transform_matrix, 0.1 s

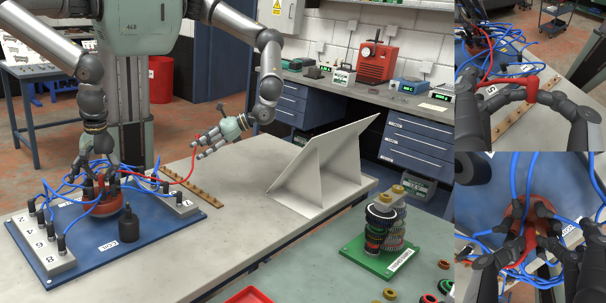R 472 -297 136, -5 3 -100, -58 -82 0, 9, tips 0 -14 143, 23 78 145, 0 14 145, -23 79 145. L 454 41 176, -51 -71 -49, -81 59 -2, 9, tips 0 16 129, 23 -80 145, 0 -11 131, -23 -80 144. Base. Camera 1455 -568 672, -74 53 -41, 56 82 6
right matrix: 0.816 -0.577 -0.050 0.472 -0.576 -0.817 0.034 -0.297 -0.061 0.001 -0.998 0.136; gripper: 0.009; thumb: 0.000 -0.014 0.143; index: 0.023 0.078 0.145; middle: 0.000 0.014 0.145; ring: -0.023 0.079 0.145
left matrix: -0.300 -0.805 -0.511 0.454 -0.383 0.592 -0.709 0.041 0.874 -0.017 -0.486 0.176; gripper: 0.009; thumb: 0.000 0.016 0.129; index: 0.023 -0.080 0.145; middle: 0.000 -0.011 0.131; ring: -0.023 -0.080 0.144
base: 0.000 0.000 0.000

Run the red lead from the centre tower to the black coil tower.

right matrix: 0.816 -0.576 -0.052 0.473 -0.575 -0.817 0.037 -0.298 -0.064 0.000 -0.998 0.140; gripper: 0.000; thumb: 0.000 0.007 0.133; middle: 0.000 -0.022 0.125
left matrix: -0.299 -0.805 -0.512 0.456 -0.382 0.593 -0.709 0.040 0.874 -0.016 -0.485 0.175; gripper: 0.000; thumb: 0.000 0.006 0.123; index: 0.023 -0.080 0.144; middle: 0.000 0.006 0.121; ring: -0.023 -0.081 0.144
